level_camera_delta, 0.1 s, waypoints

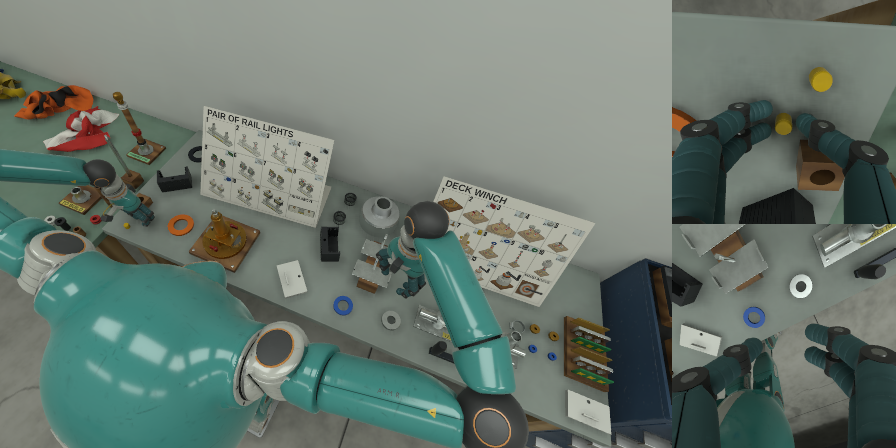R 196 693 323, 0 100 1, 68 0 -73, 38, tips 0 -28 146, 12 27 147, -12 26 146. L -548 936 616, 4 100 9, -93 0 37, 21, tips 0 20 146, 12 -18 146, -12 -19 147. Base. Camera 954, 7 83 56, 100 -9 0

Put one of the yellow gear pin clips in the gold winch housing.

R500500500500500500501t500500499i500500500m500500500 L499501501500500500493t500495500i500500500m500505499 B500500500
